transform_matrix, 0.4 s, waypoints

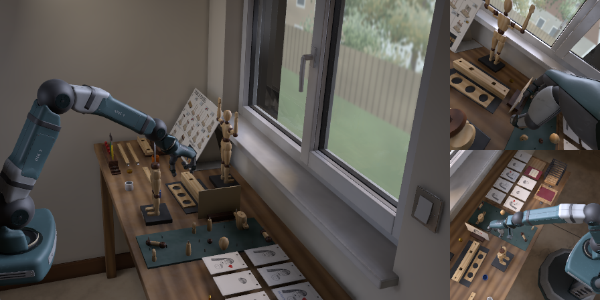R 584 294 209, -1 22 -98, 98 20 3, 31, tips 15 15 124, 15 79 125, 6 44 74. Base. Camera 342 -1376 1004, 21 90 -39, 98 -21 4
matrix: -0.199 0.980 -0.015 0.584 0.956 0.198 0.217 0.294 0.216 0.029 -0.976 0.209; gripper: 0.031; thumb: 0.015 0.015 0.124; index: 0.015 0.079 0.125; middle: 0.006 0.044 0.074
base: 0.000 0.000 0.000

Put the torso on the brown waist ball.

matrix: -0.294 0.955 0.021 0.718 0.955 0.294 0.035 0.240 0.027 0.031 -0.999 0.126; middle: 0.006 0.043 0.074
